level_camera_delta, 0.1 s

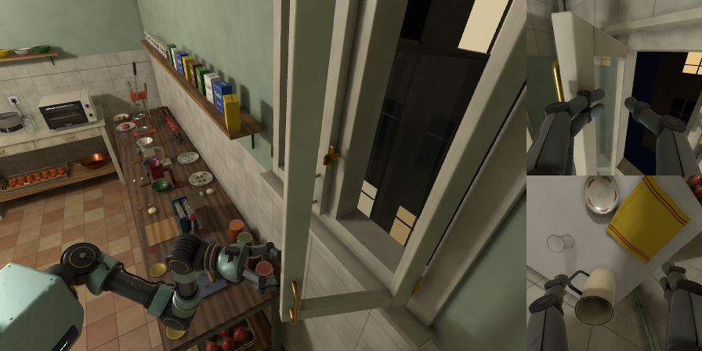R -125 952 -118, 0 100 0, 29 0 96, 126, tips 0 -75 146, 12 74 147, -12 74 147. L 39 525 372, 98 0 -19, 19 0 98, 27, tips 0 23 145, 12 -21 146, -12 -21 146. Camera 1204, -1 59 81, 100 2 0

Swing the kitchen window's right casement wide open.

R499500500500500500500 L498500460500500500502i500499500m500497500
